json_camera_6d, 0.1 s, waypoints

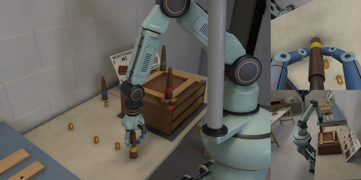R -9 224 1010, 1 88 47, -100 2 -1, 29, tips 0 -21 147, 20 11 147, -21 12 146. Base. Camera 752, -1 -88 -47
{"arm": {"position": [-0.009, 0.224, 1.010], "rotation": [0.017, 0.469, -0.883, -1.000, 0.018, -0.010], "gripper": 0.029, "thumb": [0.000, -0.021, 0.147], "index": [0.020, 0.011, 0.147], "middle": [-0.021, 0.012, 0.146]}, "base": [0.000, 0.000, 0.000]}

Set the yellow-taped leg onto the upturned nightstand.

{"arm": {"position": [-0.009, 0.224, 1.010], "rotation": [0.011, 0.467, -0.884, -1.000, 0.021, -0.001], "gripper": 0.024, "thumb": [0.000, -0.020, 0.147], "index": [0.018, 0.011, 0.147], "middle": [-0.020, 0.011, 0.146]}, "base": [0.000, 0.000, 0.000]}
